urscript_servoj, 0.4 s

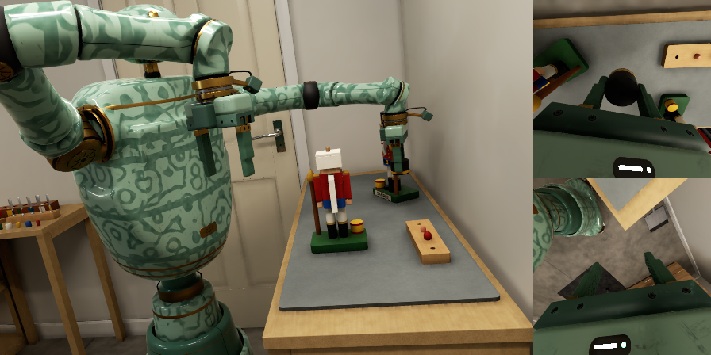R joints 135 40 -110 119 148 -99 13, 391 -160 1122, 0 -1 -100, 100 -2 0, 76. L joints 90 70 -87 85 120 -104 57, 488 477 962, 1 1 -100, 16 -99 -1, 51. Torso joints 327. Base. Camera 838 -671 1255, -57 79 -23, 82 55 -15
servoj([2.3625, 0.7029, -1.9211, 2.0709, 2.5821, -1.7336, 0.2272]) # right
rq_move(79) # right
servoj([1.5731, 1.2148, -1.5150, 1.4838, 2.0911, -1.8105, 0.9948]) # left
rq_move(137) # left
set_torso([0.327])
set_base([0.000, 0.000, 0.0000])

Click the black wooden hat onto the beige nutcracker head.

servoj([2.3625, 0.7034, -1.9210, 2.0715, 2.5811, -1.7332, 0.2273]) # right
servoj([1.7656, 1.2261, -1.5224, 1.8007, 2.3131, -2.0622, 1.4276]) # left
rq_move(160) # left
set_base([0.000, 0.000, 0.0002])
